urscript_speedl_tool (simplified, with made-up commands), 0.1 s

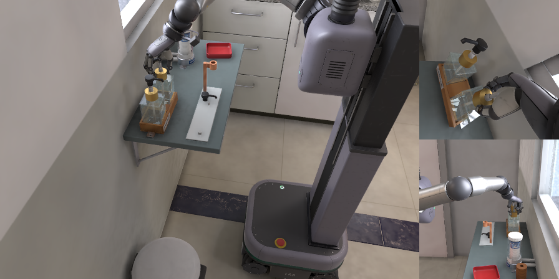R -144 611 911, 2 100 -2, -95 2 -30, 30, tips 12 18 104, 20 60 106, 6 61 105, -8 34 51. Base. Camera 742, 1 70 71, 100 -1 0

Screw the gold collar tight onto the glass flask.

speedl(in_tool([0.004, 0.001, 0.002, 0.02, -0.01, 2.08]), a=5)
rq_move(206)
set_thumb([0.000, 0.000, 0.000])
set_index([0.000, 0.000, 0.000])
set_middle([0.000, 0.000, 0.000])
set_ring([0.000, 0.000, 0.000])
set_base([0.000, 0.000, 0.00])
